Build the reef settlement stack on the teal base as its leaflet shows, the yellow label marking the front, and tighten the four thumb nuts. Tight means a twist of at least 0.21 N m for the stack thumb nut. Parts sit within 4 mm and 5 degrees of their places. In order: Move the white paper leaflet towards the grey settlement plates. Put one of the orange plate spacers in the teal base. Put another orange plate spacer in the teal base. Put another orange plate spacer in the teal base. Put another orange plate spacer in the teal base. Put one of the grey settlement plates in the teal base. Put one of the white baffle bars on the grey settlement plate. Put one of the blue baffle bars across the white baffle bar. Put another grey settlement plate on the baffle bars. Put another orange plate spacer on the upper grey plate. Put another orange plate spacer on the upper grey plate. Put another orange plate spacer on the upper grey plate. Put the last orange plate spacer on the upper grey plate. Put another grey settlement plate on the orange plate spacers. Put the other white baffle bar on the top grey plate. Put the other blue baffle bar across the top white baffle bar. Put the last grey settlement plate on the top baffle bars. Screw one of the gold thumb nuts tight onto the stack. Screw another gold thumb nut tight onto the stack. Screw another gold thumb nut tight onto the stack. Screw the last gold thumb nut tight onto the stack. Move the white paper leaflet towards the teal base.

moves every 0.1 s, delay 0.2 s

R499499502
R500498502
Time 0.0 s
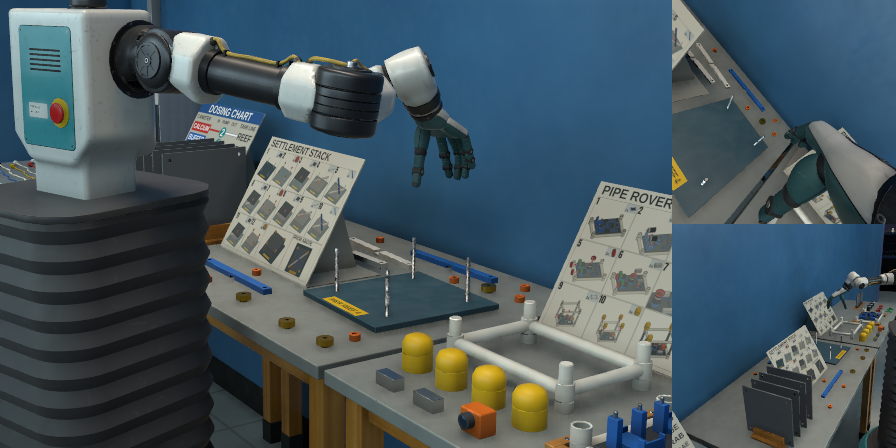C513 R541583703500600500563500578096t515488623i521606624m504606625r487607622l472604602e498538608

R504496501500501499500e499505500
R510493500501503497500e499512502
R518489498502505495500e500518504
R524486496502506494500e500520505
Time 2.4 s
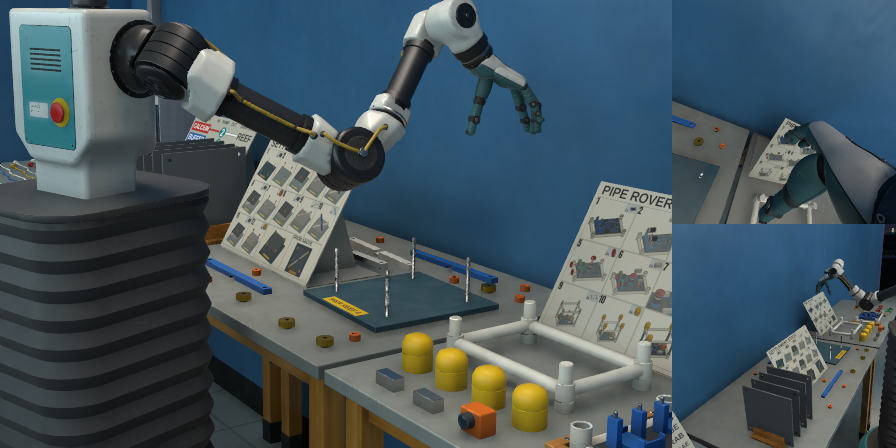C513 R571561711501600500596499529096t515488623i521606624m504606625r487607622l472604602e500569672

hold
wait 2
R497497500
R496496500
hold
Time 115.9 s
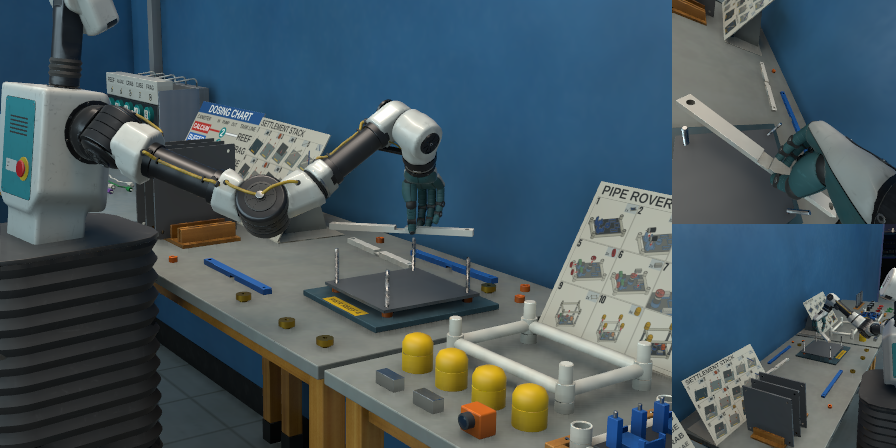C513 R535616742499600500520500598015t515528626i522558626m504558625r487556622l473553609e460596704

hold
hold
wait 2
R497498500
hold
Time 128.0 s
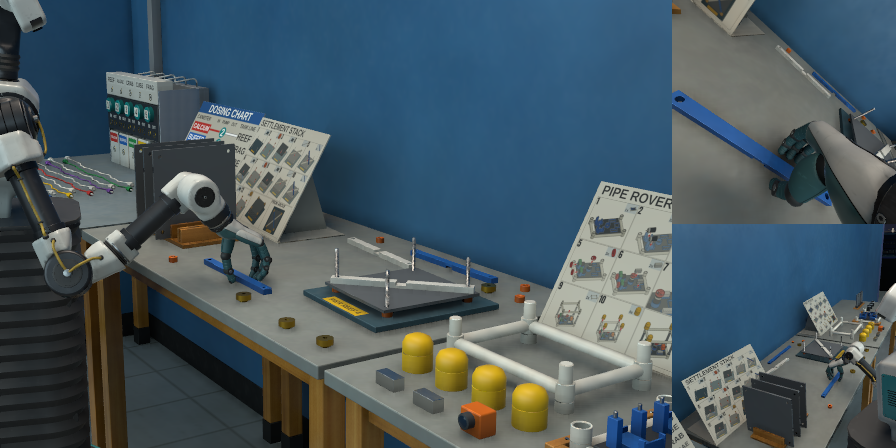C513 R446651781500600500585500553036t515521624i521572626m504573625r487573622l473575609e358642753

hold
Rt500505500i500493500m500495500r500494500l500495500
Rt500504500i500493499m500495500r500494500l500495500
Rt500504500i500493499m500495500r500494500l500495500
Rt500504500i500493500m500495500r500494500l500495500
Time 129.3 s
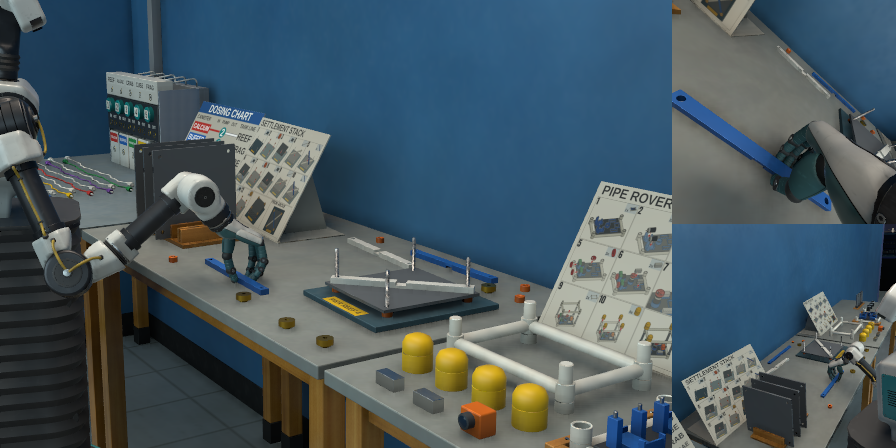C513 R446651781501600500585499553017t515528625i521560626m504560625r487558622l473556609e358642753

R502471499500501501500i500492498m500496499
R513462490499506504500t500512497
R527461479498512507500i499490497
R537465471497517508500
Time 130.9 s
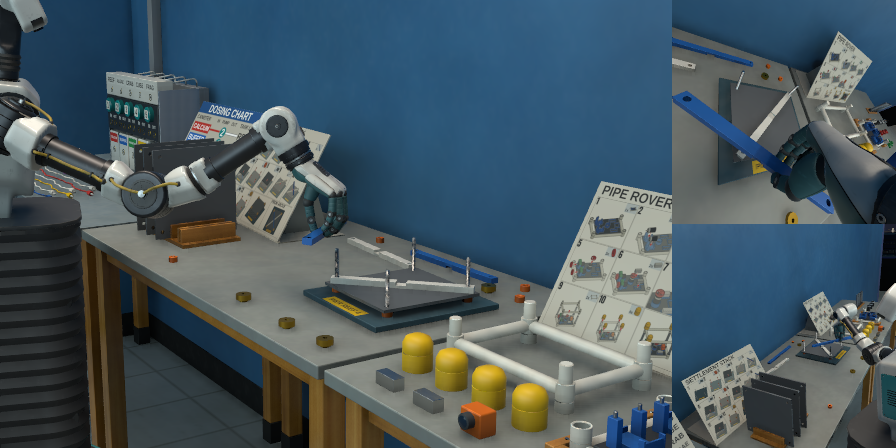C513 R493614735493600500597507477015t515529624i521559626m504559625r487558621l473555609e403595756

hold
hold
R499498501
R499498501
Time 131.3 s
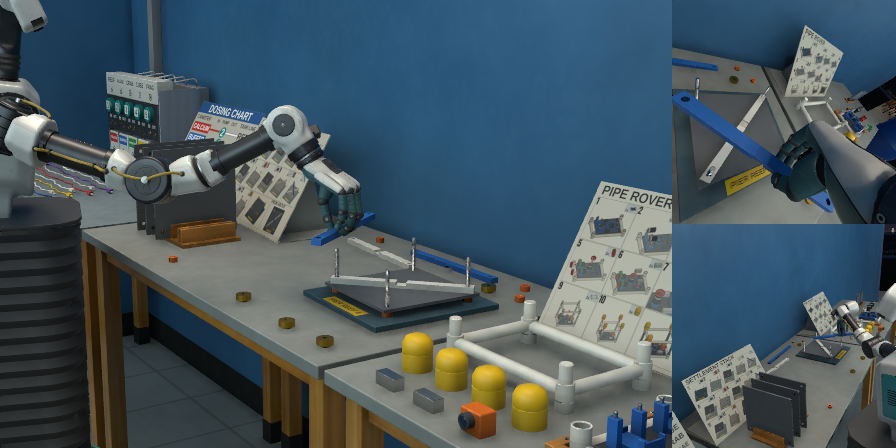C513 R498612728500600501595501468015t515529624i521559626m504559625r487558621l473555609e403593755

hold
B501496503
B506485510
B512471521
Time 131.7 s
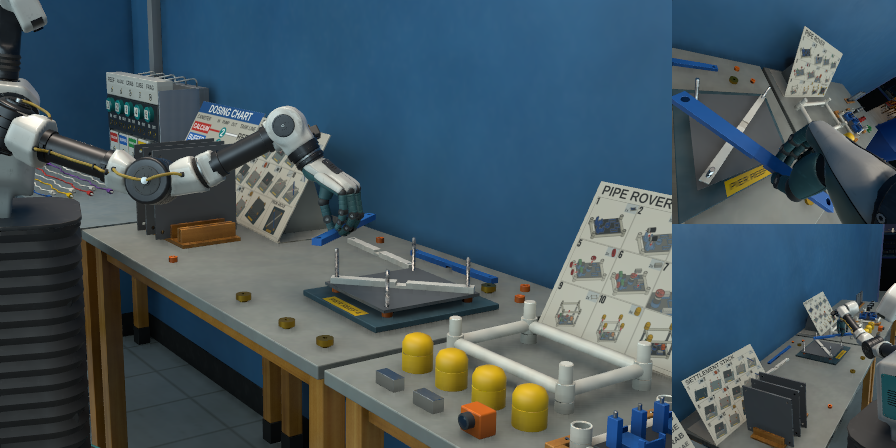C513 R499612729500600500595500468015t515529624i521559626m504559625r487558621l473555609e403593754

B517459529
B519452533
B519453533
Rt498513497i500492498r501498500 B516461528
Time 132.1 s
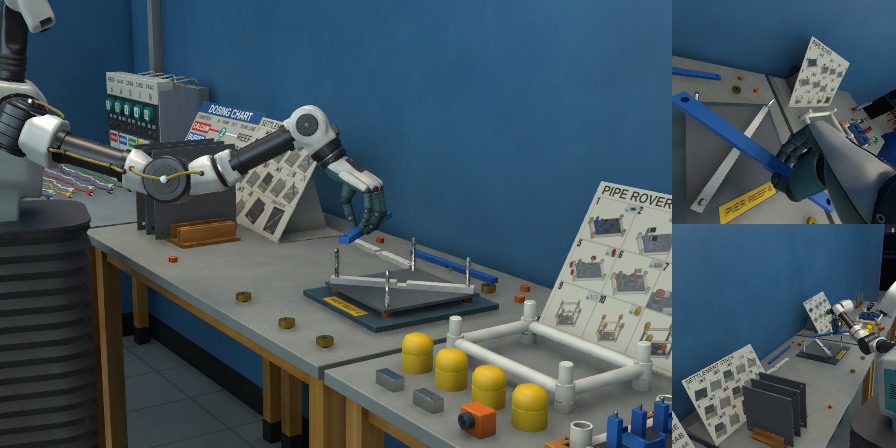C513 R516613730500600500597500475015t515529624i521559626m504559625r487559621l473555609e418593749

B511473520
B505488509
hold
hold
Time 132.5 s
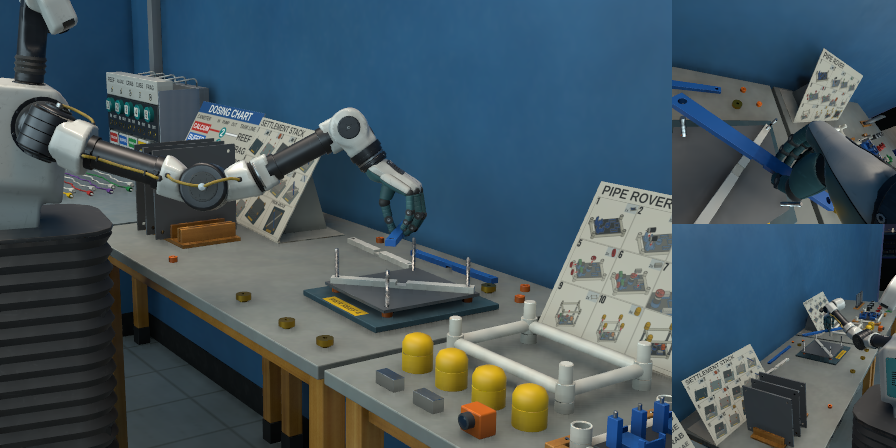C513 R529613733500600500598500481015t514529625i522559626m504559625r488559622l473555609e430594746

hold
hold
hold
hold
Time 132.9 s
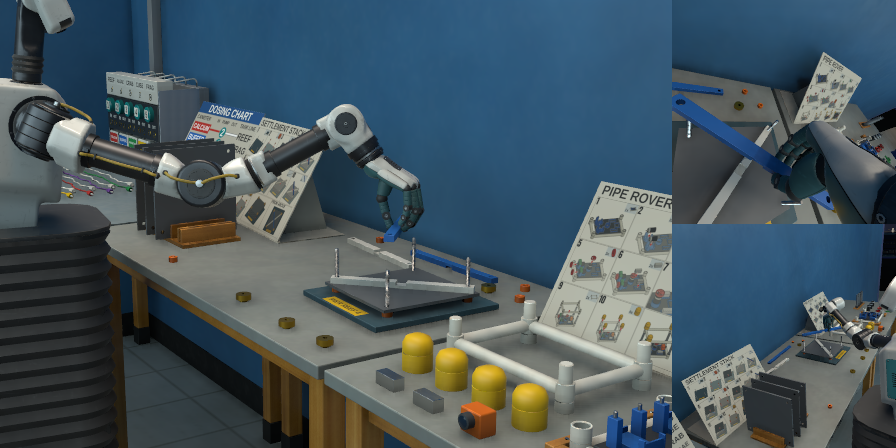C513 R528612733500600500598500481015t514528625i522559626m504559625r488559622l473555609e430593746

hold
Rt500513497i499493498r500497499
hold
hold
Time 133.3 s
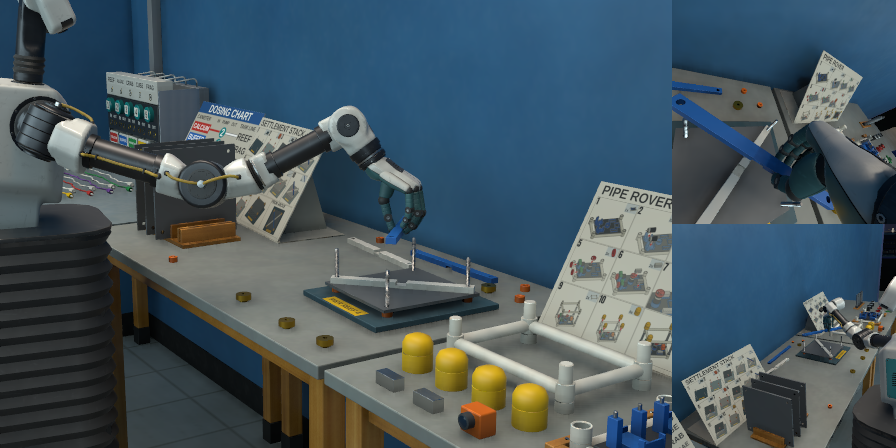C513 R528612733500600500598500481015t514528625i522559626m504559625r488559622l473555609e430593746

R492496501498500506500
R487494501496499510500
R493496502499499504500
R502503502502501495500
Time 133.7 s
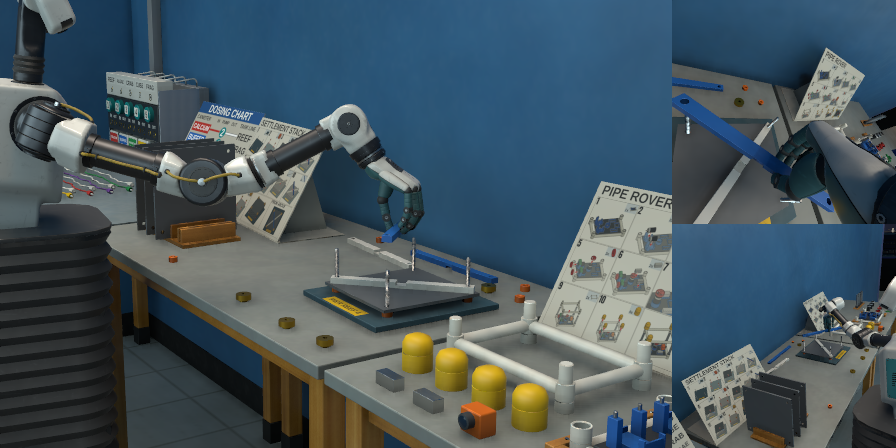C513 R525612733493600498598506482015t515529625i521559626m504559625r487558622l473555609e431591747

R505513500503501493500
R503518500502500495500
R500513501
hold
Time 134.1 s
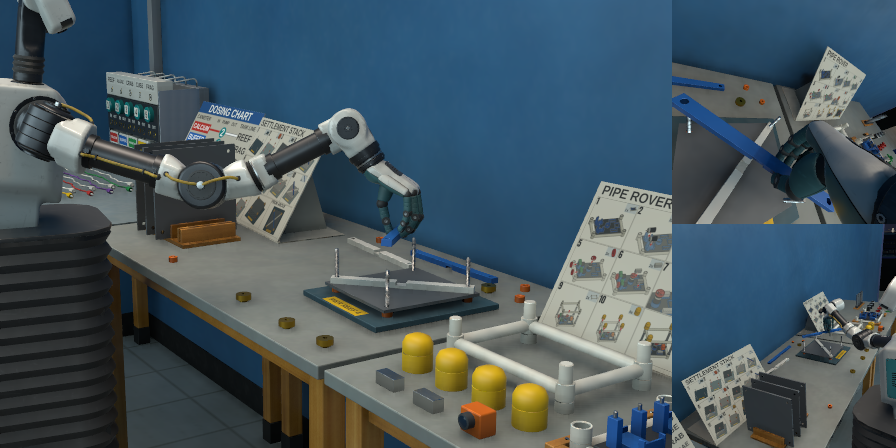C513 R527616733499600500598501481016t515529625i521559626m504559625r487558622l473555609e429596746

R498497501
hold
hold
hold
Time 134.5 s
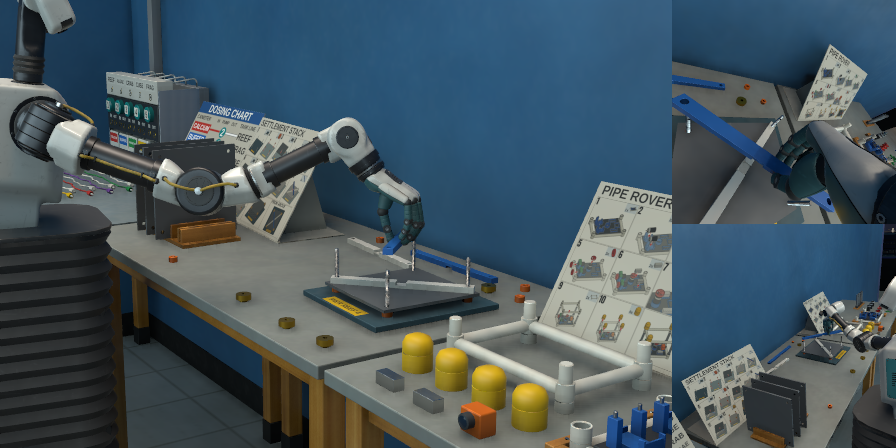C513 R527618734500600501598500481016t515529625i521559626m504559625r487558622l473555609e429597745

hold
R499497500
hold
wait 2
R498503500499502500500
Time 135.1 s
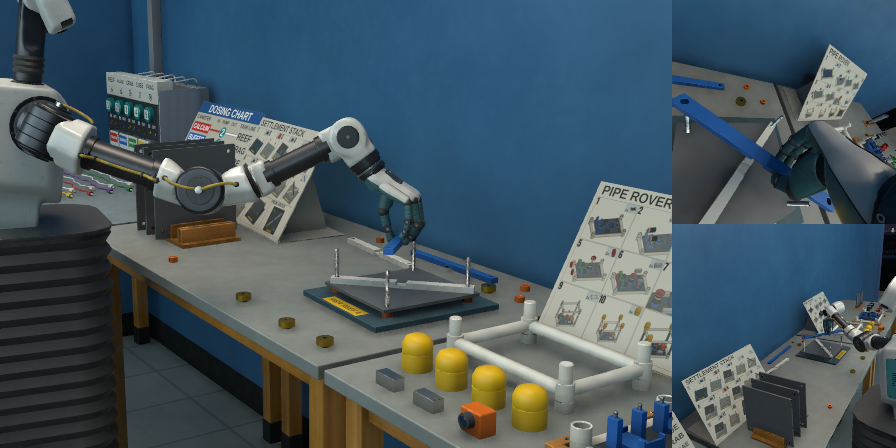C513 R528618733500600501598500481016t515529625i521559626m504559625r487558622l473555609e429597745

R498508500499503500500
R498510501499502500500
R498508501499501500500
R498506501
R498504500
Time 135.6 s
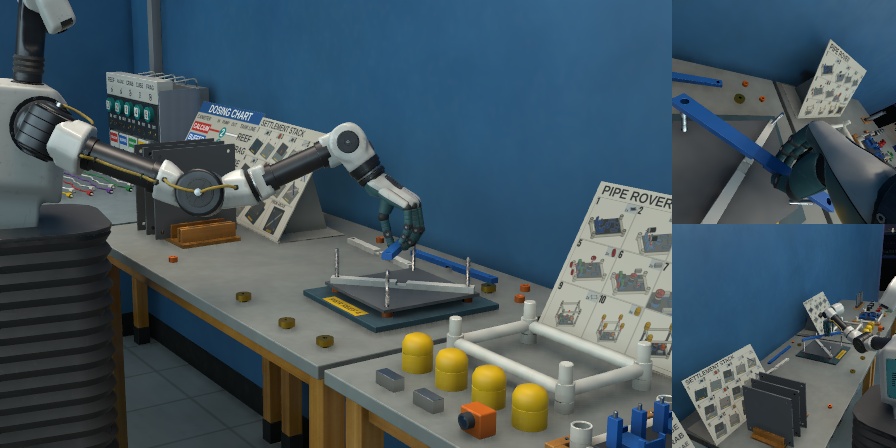C513 R528621733500600499598500479016t515529625i521559626m504559625r487558622l473555609e428598746

R498502500
hold
Rt500513496i500492497m501498499
hold
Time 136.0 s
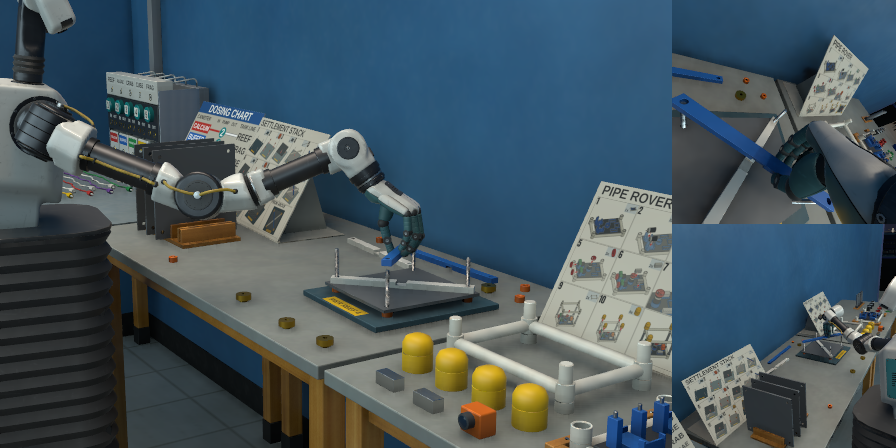C513 R528624733499600499598500478016t515529625i521559626m504559625r487558622l473555609e428600746

hold
R498498501502500500500
R499500501503500500500
R499503500503500500500
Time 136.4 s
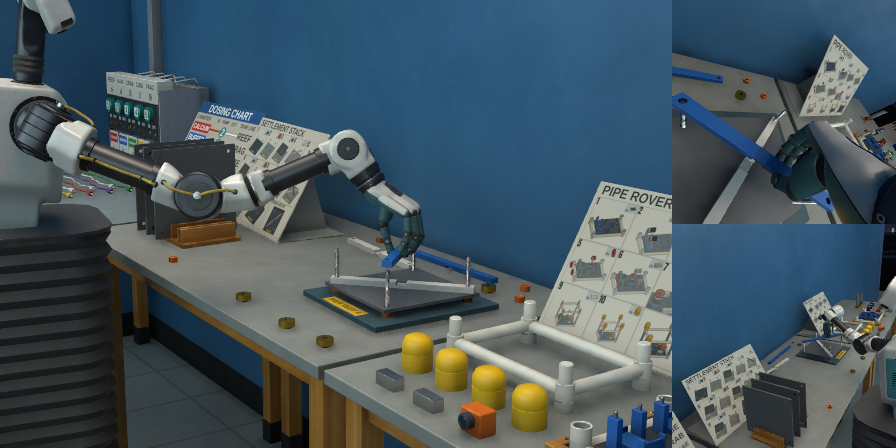C513 R528624733499600499598500478016t515529625i522559626m504559625r487558622l473555609e428600746

R498506500503500500500
R497512500
R498518500
R498521501
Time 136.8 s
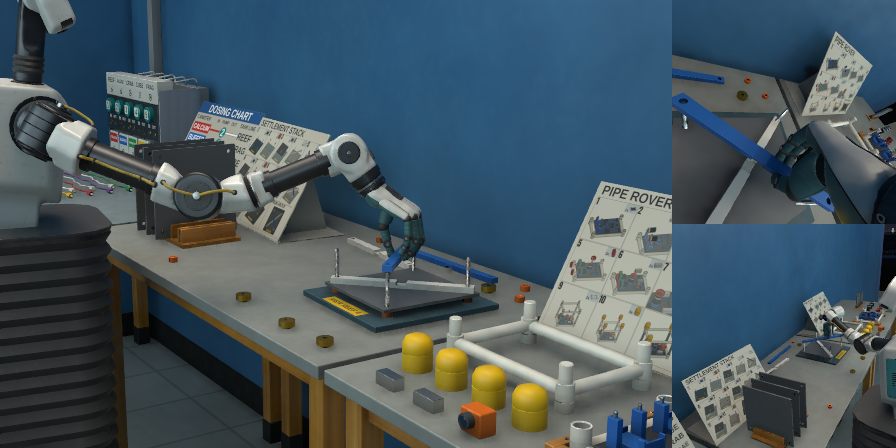C513 R528626733499600503598502479016t515529625i522559626m505559625r487558622l473555609e427600745

R498521501
R498518500502500499500
R498513500
R498506499502500499500
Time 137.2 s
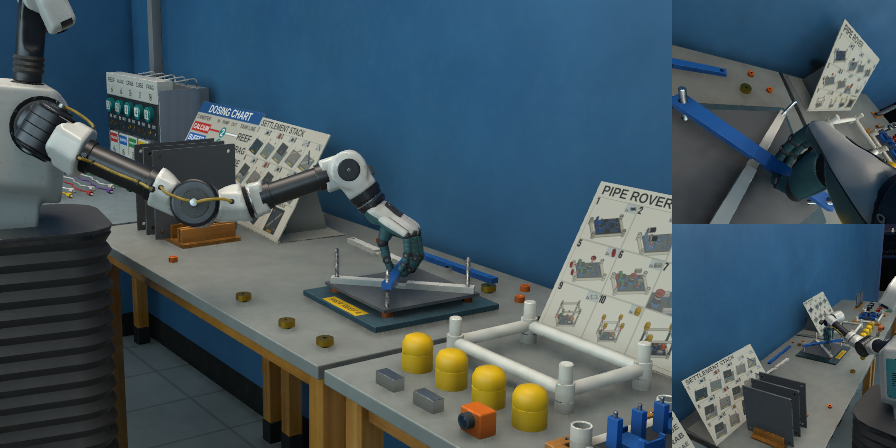C513 R528635733499600503598502478016t515529625i522559626m505559625r487558622l473555609e426603744

hold
hold
hold
R498500501499500500500
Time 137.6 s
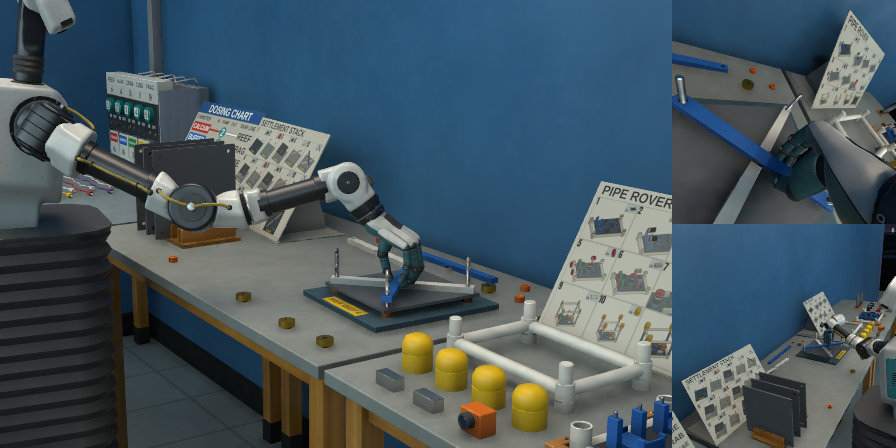C513 R528639733500600506598501479016t515529625i522559626m505559625r487558622l473555609e425605743

R498503502498500500500
R498504502
R498502501
hold
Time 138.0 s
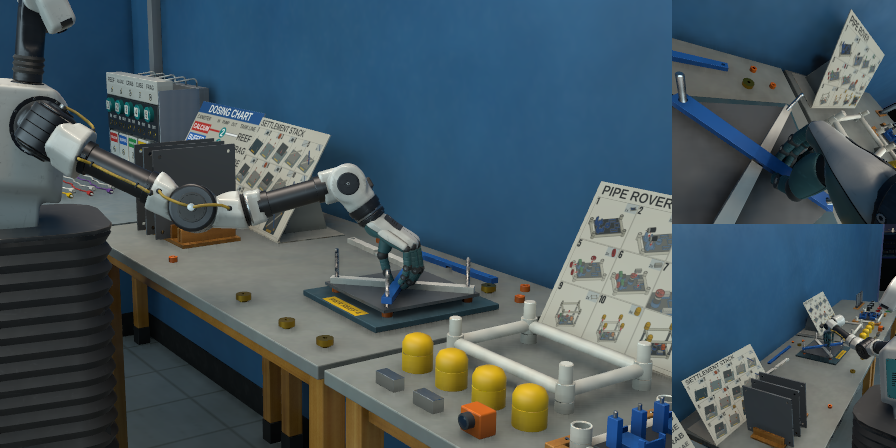C513 R528641733500600504598501479016t515529625i522559626m505559625r487558622l473555609e425606744

R499499499
R499499498
hold
R499499500
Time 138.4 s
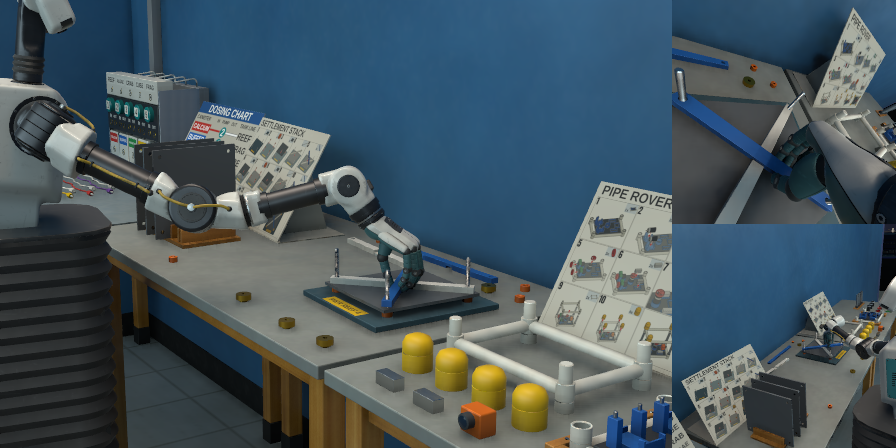C513 R528641733500600504598501479016t515528625i522559626m505559625r487558622l473555609e425605744

R498500501
R498500502
hold
hold
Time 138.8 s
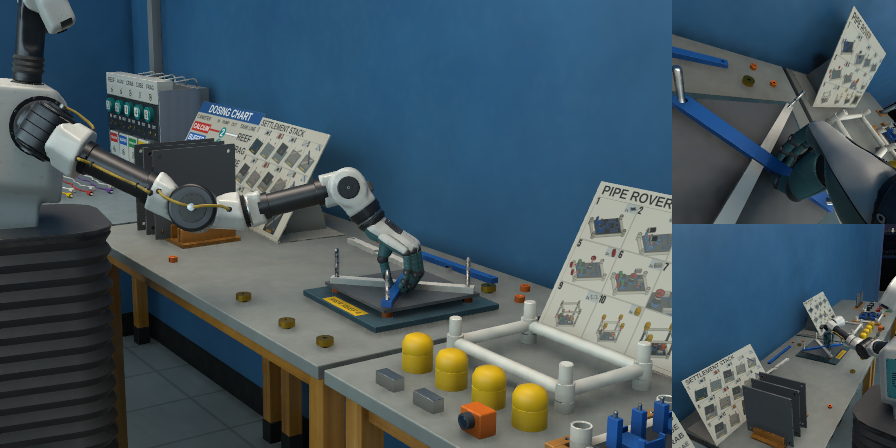C513 R528642733500600504598501479016t515528625i522559626m505559625r487558622l473555609e425606744

hold
Rt501514497i499494498m500499500
hold
Rt500507499i500497499r500499499
Rt500499500i501500500m500499500r500499500
Rt500497500i500502500m500502500r500502500l500502500
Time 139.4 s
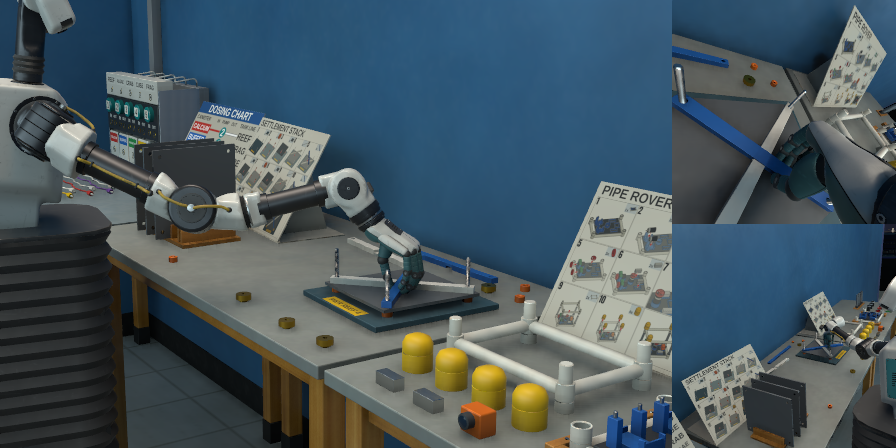C513 R528642733500600504598501479016t515528625i521559626m505559626r487558622l473555609e425606744

Rt500496500i500504500m500504500r500504500l500505500
Rt500491499i500513499m500512499r500512500l499514500
Rt500494499i500511499r500512500l500515500
Rt500498500m500507500l500511500
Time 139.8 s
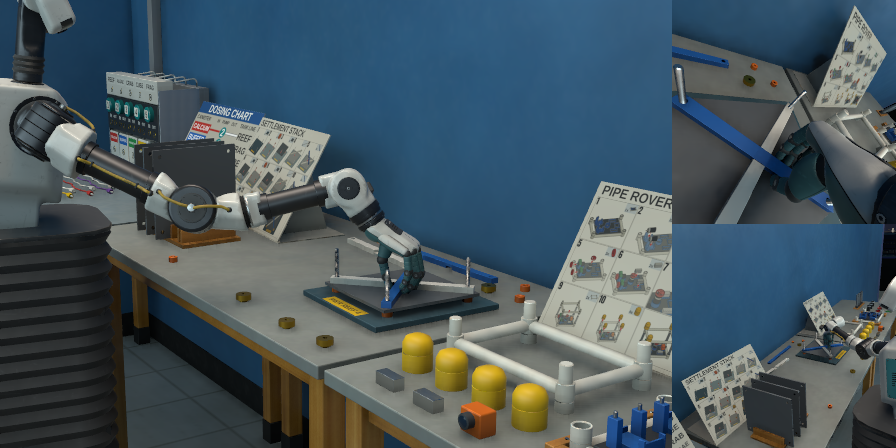C513 R528642733500600504598501479026t515523625i522565626m504564625r487563622l473561610e425606744

Rt500502500i499502500l500507500
Rl500503500
R498497500
R498492500499500500500i500499500
R498482501
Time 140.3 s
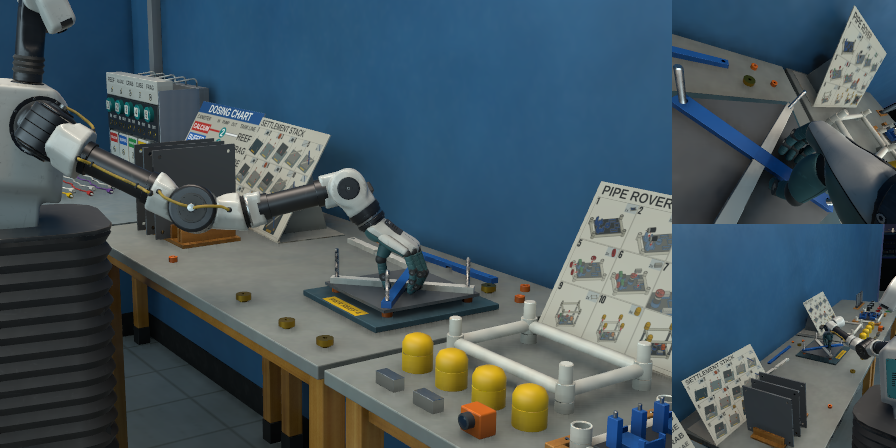C513 R528642733500600504598501479035t515522624i521572625m504571625r487572622l473574610e425606744

R498467501498500500500
R498452501497500500500
R496443509497503501500t500505500i500496500m500495500r500495500l500496500
R492444522497507505500
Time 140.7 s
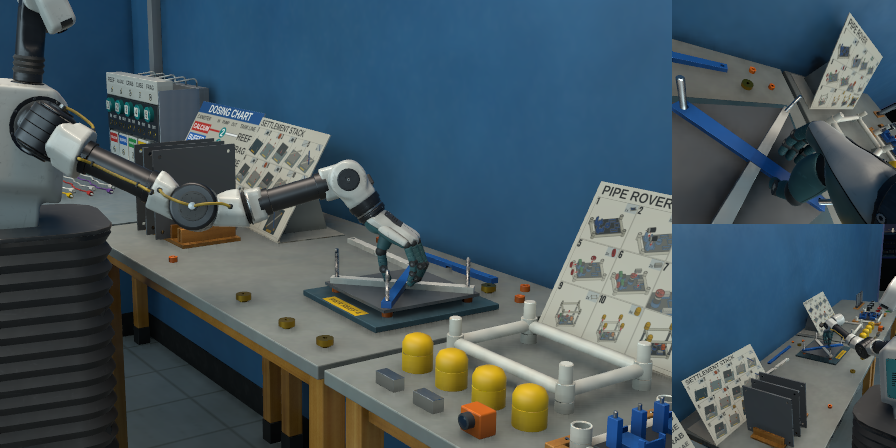C513 R528636733500600503598501478034t515522624i521571625m504571625r487572622l473574609e425604744

R489450536496512507500t500505500i500496500m500495500r500495500l500496500
R487453544496516507500t500501500m500499500r500497500l500496500
R484455547496517505500t500504499i500498500m500499500
R483455547497518504500t500502500i500497500m500498500
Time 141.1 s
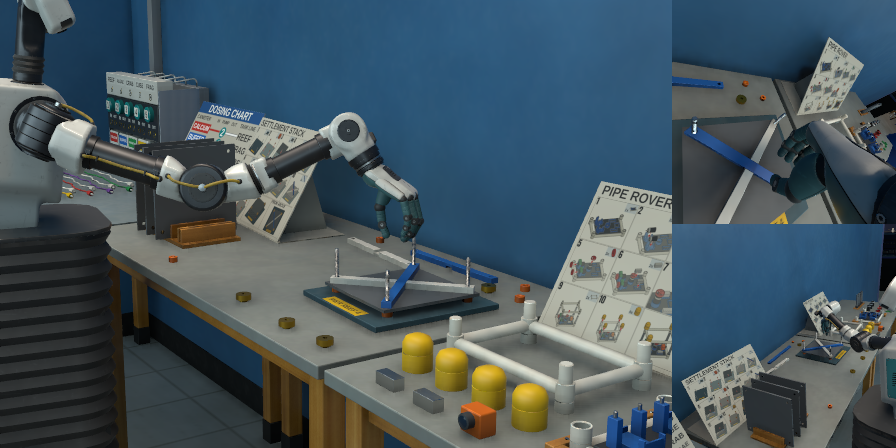C513 R525615740495600499595505470025t515527624i521567625m504566625r487567622l473570610e430594753

R481457546497518502500t500503500i500499500
R480457546497517501500t499500500i500499500
R480461542497515500500t500503499i500498499m500499499
R482466535498513500500t499500500i500499500m499500500
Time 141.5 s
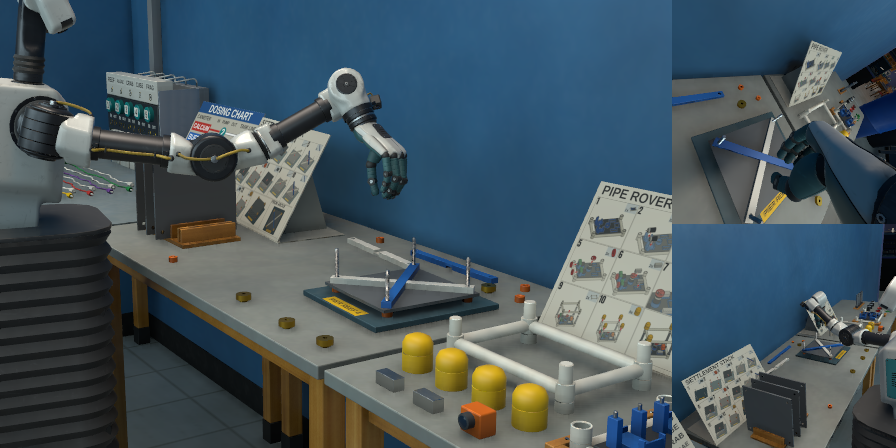C513 R518596761489599496583507444020t516530624i521565625m504564625r487565622l473567610e431579773

R487477523498509500500t500499500
R493488511
hold
hold
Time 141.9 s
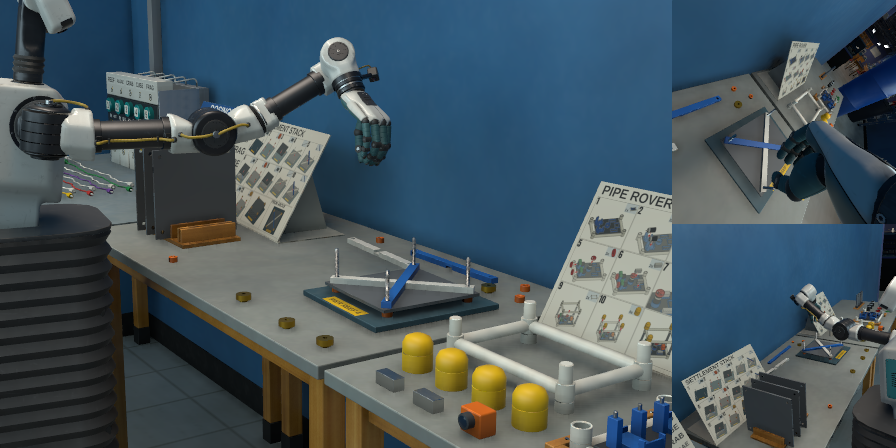C513 R512584774488599495573505431019t515530624i521564625m504564625r487565622l473567610e429570781

hold
hold
B498504499
B494512497
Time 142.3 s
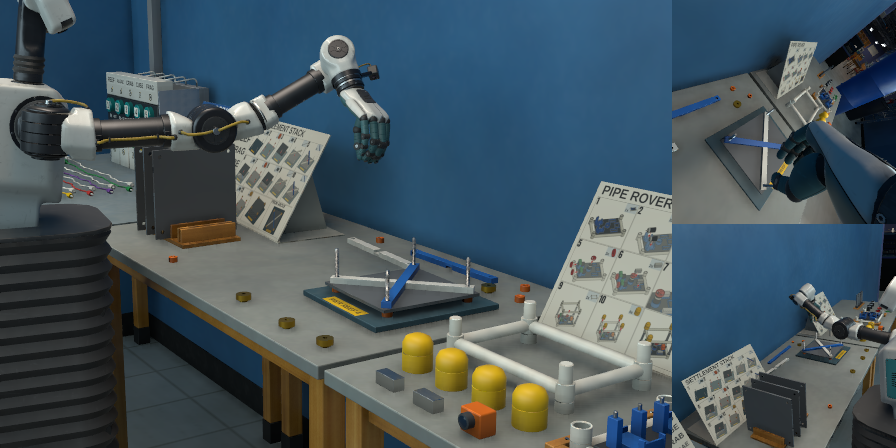C513 R513584774488599495573505431020t515529624i521564625m504564625r487565622l473567610e429570781

B490521494
R495495503500500499500 B487529492
B483537490
B480544489
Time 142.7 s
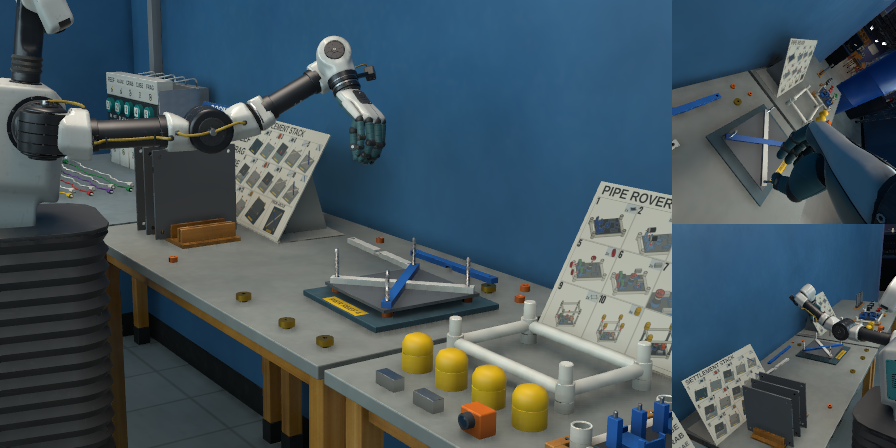C513 R507584775488599495572505431020t515529624i521564625m504564625r487565622l473567610e422570785

B478549487
B476552486
B474556485
B474557485
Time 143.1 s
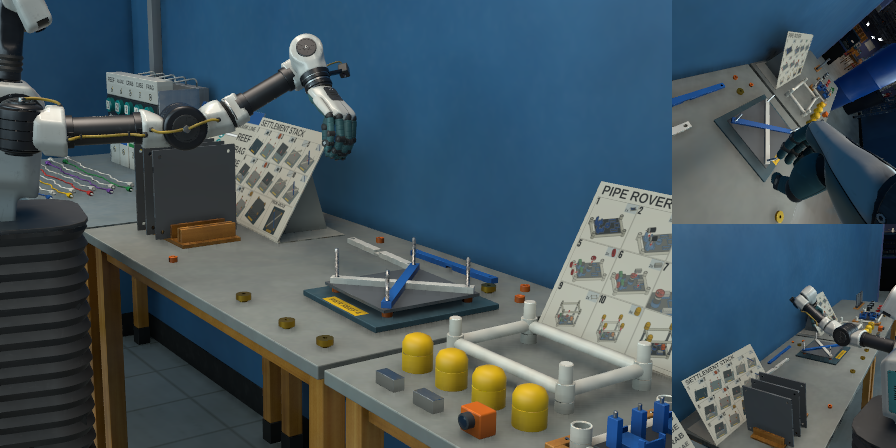C513 R493584783488599496570505429020t515529624i521564625m504564625r487565622l473567610e410570793

B474558485
B474557485
B475554485
B477550486
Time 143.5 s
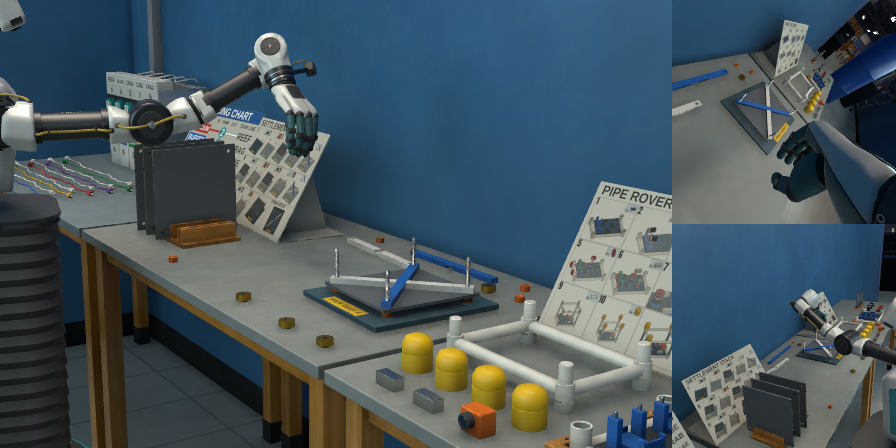C513 R471584794488599496566505425020t515529624i521564625m504564625r487565622l473567610e386570811

B479545488
B482539490
B485532492
B489524494
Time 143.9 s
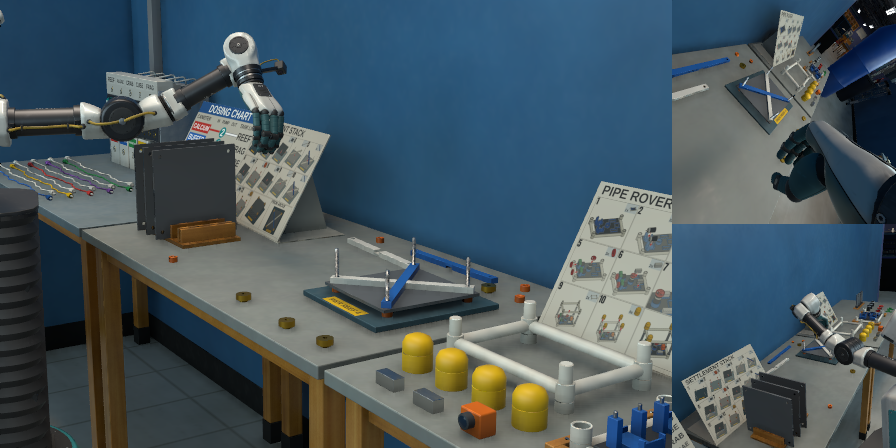C513 R454584804488599497563505423020t515529624i521564625m504564625r487565622l473567610e371570823

B493515496
B497507498
B499506498
R499499499 B497512497
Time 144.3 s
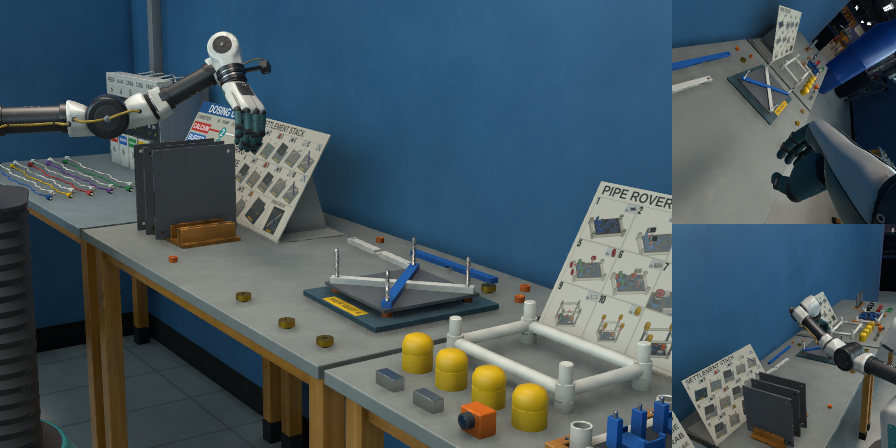C513 R446584809488599497562505422020t515529624i521564625m504564625r487565622l473567610e365570828

B495522494
B492532492
B490541490
B488548489
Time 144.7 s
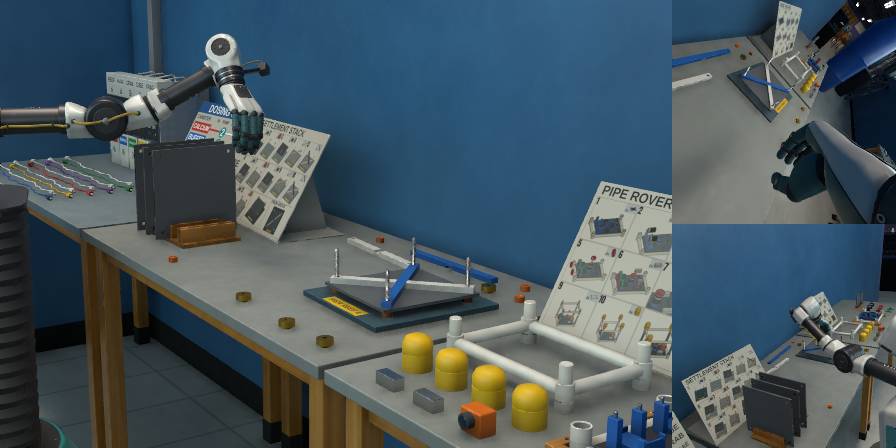C513 R445585810487599498561506421020t515529624i521564625m504564625r487565622l473567610e363570831

B488554487
B487559486
B486561485
B485563485
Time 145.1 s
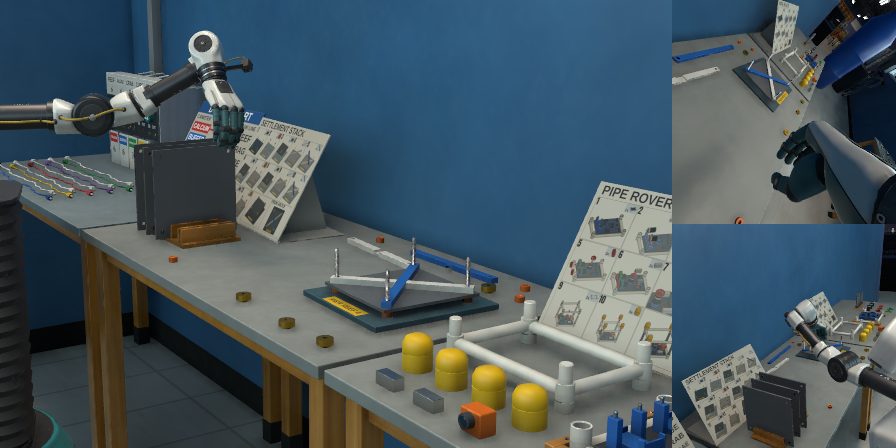C513 R432584823488599498558505419020t515529624i521564625m504564625r487565622l473567610e352570846

B485563485
B485561485
B486558486
B488553487
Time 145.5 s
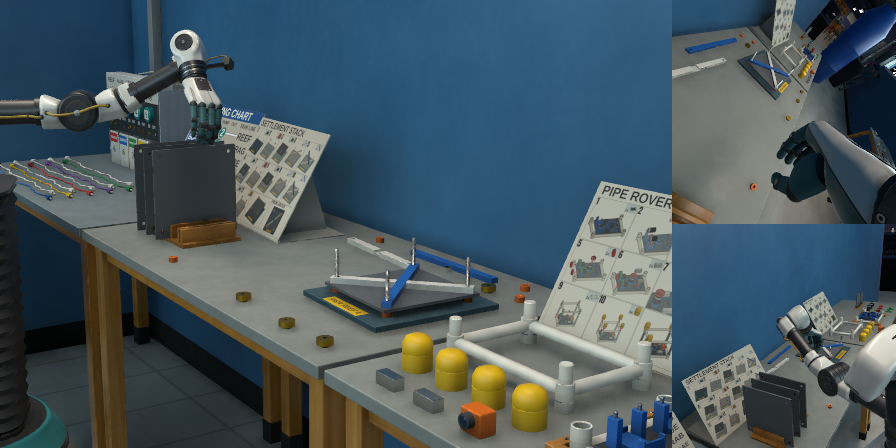C513 R418584840488599498555505416020t515529624i521564625m504564625r487565622l473567610e339570866

B489547489
B491539490
B493530492
B495521495
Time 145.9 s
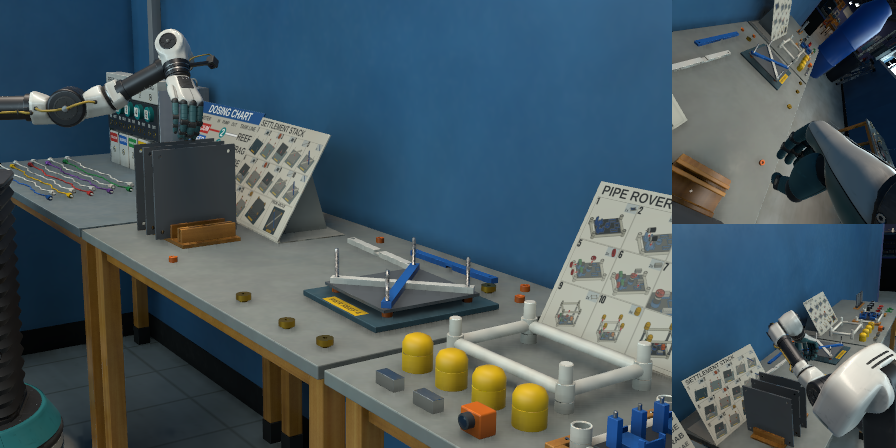C513 R406584856488599498551505414020t515529624i521564625m504564625r487565622l473567610e327570887

B497512497
hold
hold
hold
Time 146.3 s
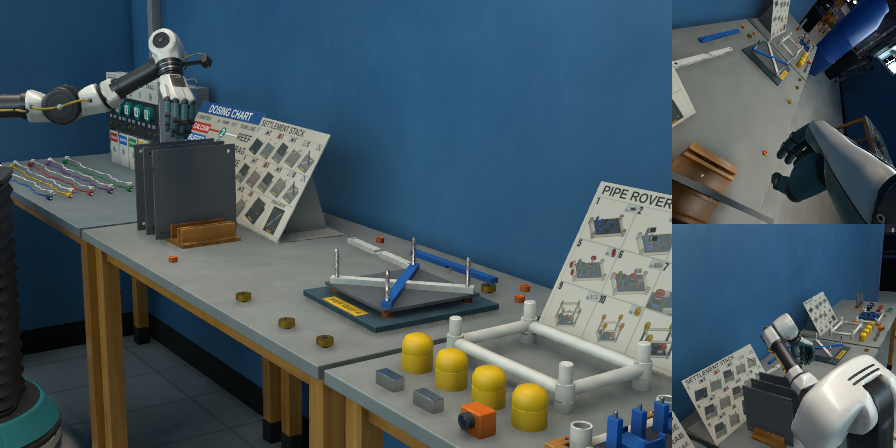C513 R402584861488599499550505413020t515529624i521564625m504564625r487565622l473567610e324570892

hold
hold
hold
hold
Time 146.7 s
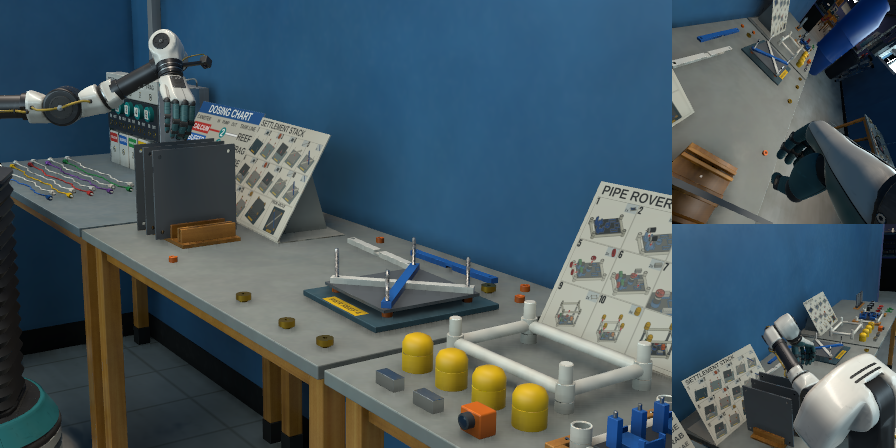C513 R402584860488599499550505413020t515529624i521564625m504564625r487565622l473567610e324570892

hold
R500497513500499499500
R502495528500498498500
R506496544501497496500
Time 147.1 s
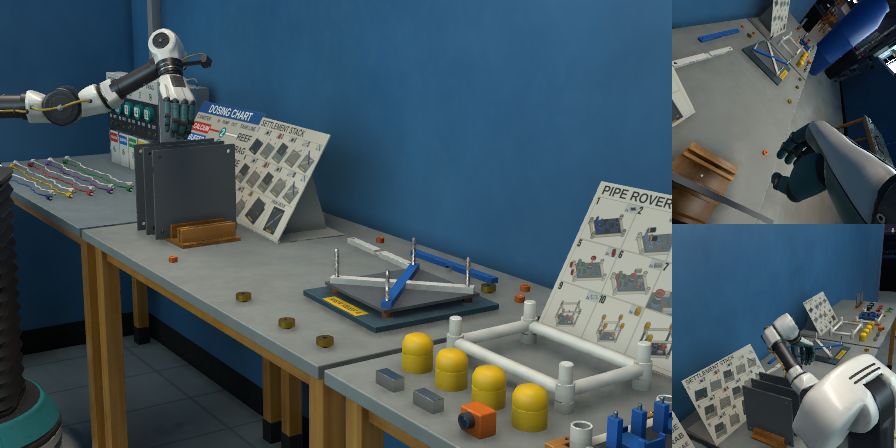C513 R402584861488599499550505413020t515529624i521564625m504564625r487565622l473567610e324570892

R509499549501497493500
R510508541501498492500
R509516528501499493500
R505513513501500495500
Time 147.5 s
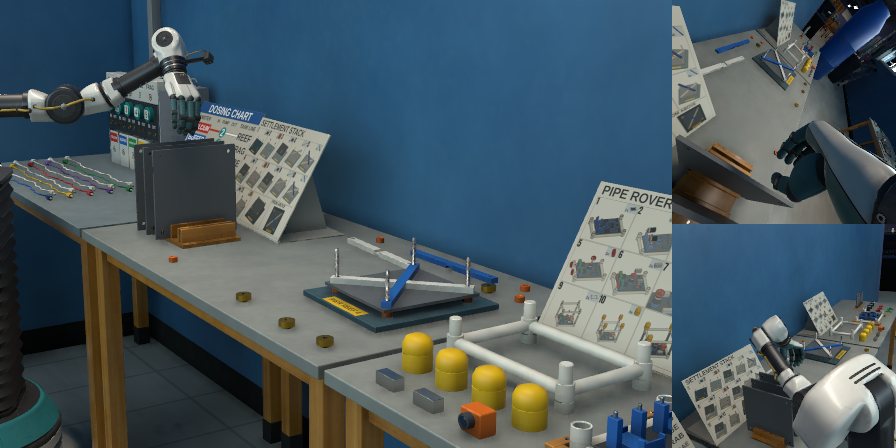C513 R406584878495600499553502416020t515529624i521564625m504564625r487565622l473567610e323572902

hold
R499498501
R498498501
hold
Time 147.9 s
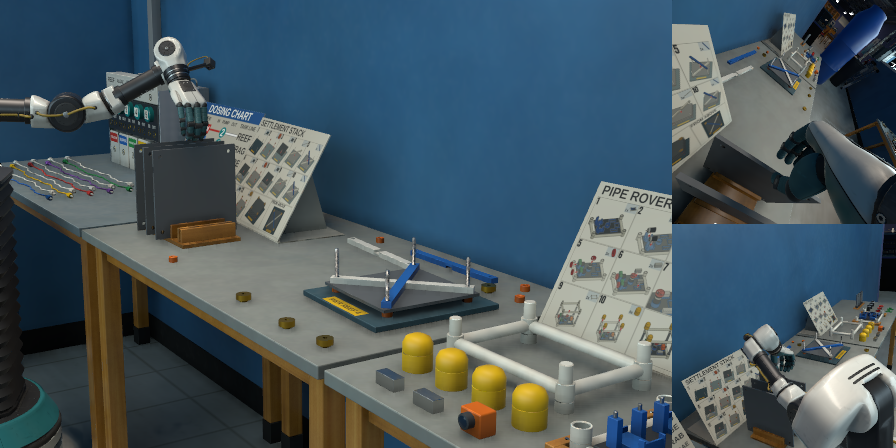C513 R408588883500600500554500416020t515529624i521564625m504564625r487565622l473567610e323576903

R498505501
R499517501499500500500
R499529501
R499534501
